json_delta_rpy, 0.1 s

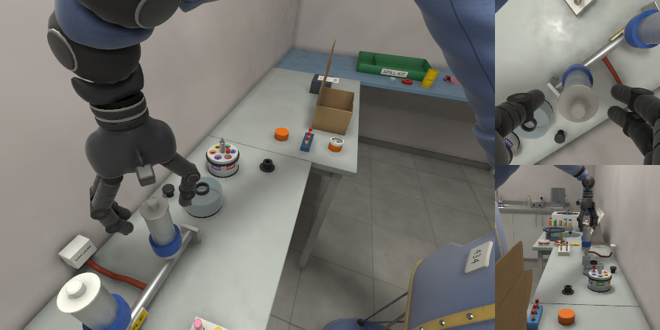R 664 222 219, 2 0 -100, 47 88 1, 80, tips 0 -52 176, 15 50 178, -15 51 178. Camera 393 352 545, 41 -64 -65, -83 -56 3

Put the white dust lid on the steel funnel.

{"arm": {"position": {"x": 0.8, "y": 0.5, "z": 10.0}, "rotation": {"roll": 0.2, "pitch": 0.7, "yaw": 0.0}}}
